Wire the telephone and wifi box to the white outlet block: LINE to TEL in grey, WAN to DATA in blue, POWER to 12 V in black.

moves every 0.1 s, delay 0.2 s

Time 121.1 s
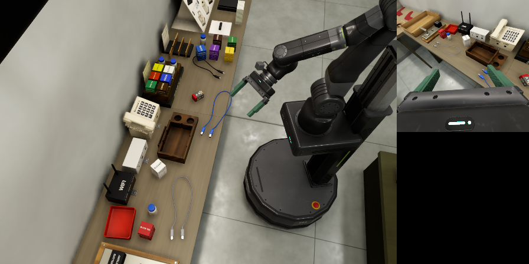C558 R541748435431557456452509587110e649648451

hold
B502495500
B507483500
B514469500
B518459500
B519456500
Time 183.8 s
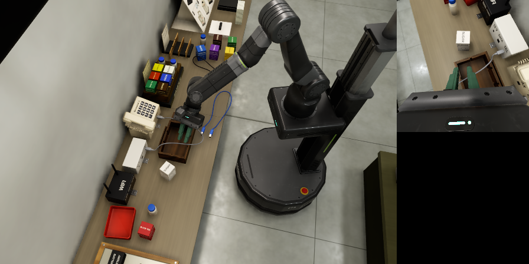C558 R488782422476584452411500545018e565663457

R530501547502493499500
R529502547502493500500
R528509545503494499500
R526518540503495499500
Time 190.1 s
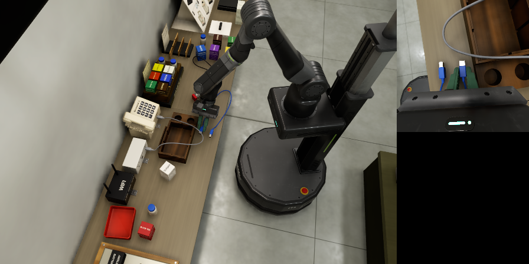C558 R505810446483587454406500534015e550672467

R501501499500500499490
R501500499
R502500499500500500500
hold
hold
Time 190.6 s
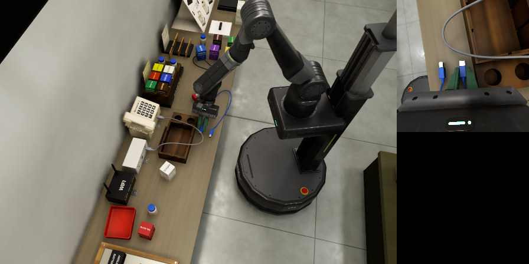C558 R505810446484587454406501534014e550672467

hold
R501489499500500501500
R501478499499501502500
R500470499497506504500
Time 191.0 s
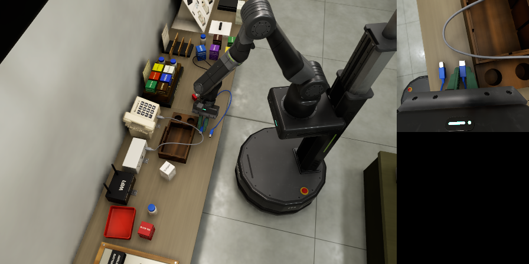C558 R505809446483587454406500534014e552671467

R499469500495511506500
R497472500494514506500
R496477500493516505500
R496480501494517505500
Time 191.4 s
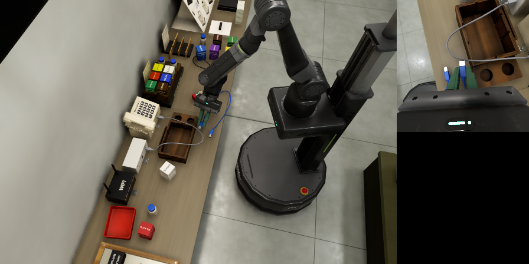C558 R505796446470583452412496548014e563663469

R498481501494517505500
R498481500494517505500
R497480500494517504500
R497479499494518504500
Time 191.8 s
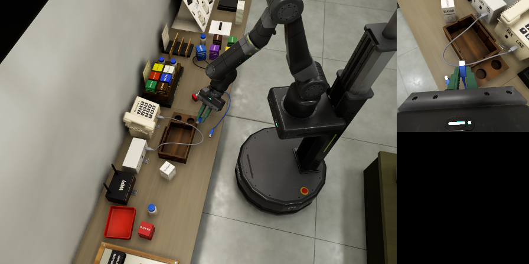C558 R503788446452575455428495569014e571658471

R495477496495517505500
R487473487498515506500
R478472477500513508500
R472479467503511508500
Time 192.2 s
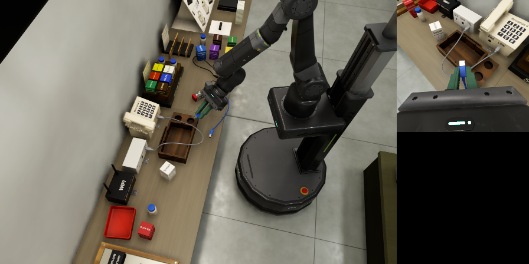C558 R499778444436569464448496585014e581654469

R469487463504509507500
R467492460505508506500
R467496460505509505500
R468498462502512505500
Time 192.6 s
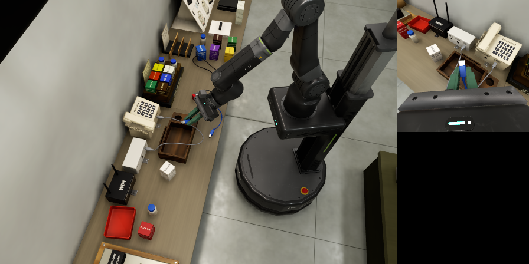C558 R486772428425563479462486592014e579656460

R471500466499515504500
R477501473496516501500
R484503482493516498500
R489505488492516496500
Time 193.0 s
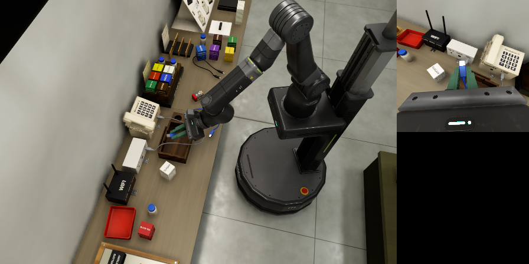C558 R473772413420560496483485597014e570662447

R492507490492516495500
R490509488493516495500
R487513488494516495500
R484523490496513496500
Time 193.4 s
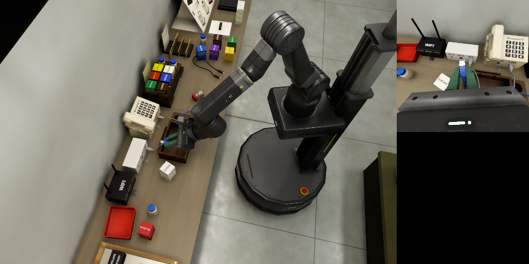C558 R468775407425565508507497600014e564668442

R484532494498509499500
R488529498499505500500
R494520500
R498509502
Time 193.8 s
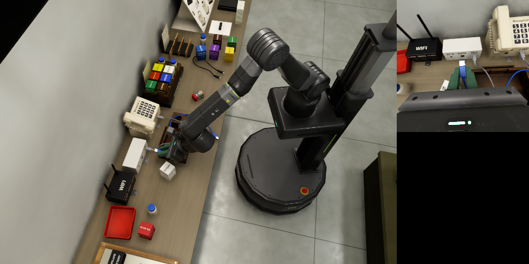C558 R461787404429569516522500597014e554678435

hold
R501499501
hold
R500500501
R497504502499500497500
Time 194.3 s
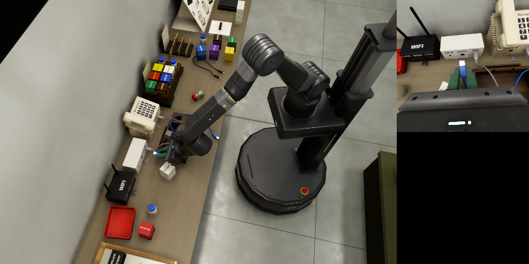C558 R461790404429569516522500597014e552680434

R493511502498500493500
R488518504497500489500
R485523504496500486500
R485523505496500485500
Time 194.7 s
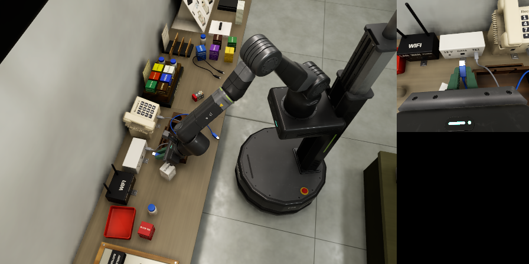C558 R458794404434574515522500597014e547683436

R486520504497500487500
R486512504497500492500
R487505503498499496500
R493501503
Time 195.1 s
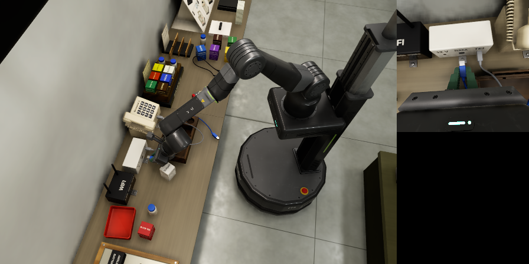C558 R451803406451586512523500597014e538692440

R498499501
hold
hold
R499499502500501500500
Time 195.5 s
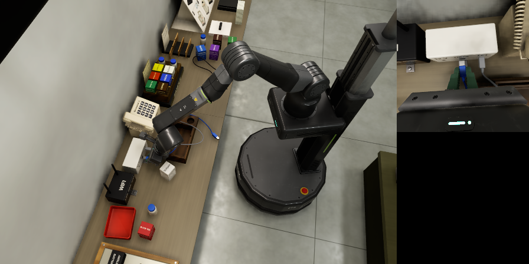C558 R448804407453587510522501598014e536693441

R497499503
R496499503
R496499502
R495498502
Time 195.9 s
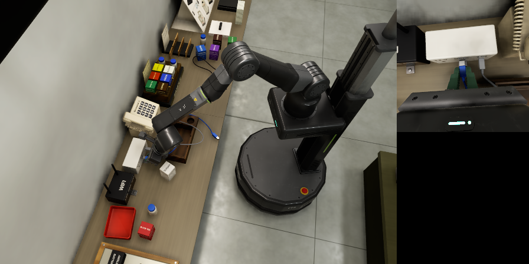C558 R447804407453587511523501597014e536694441

R495499502
hold
hold
R496499502500500502500
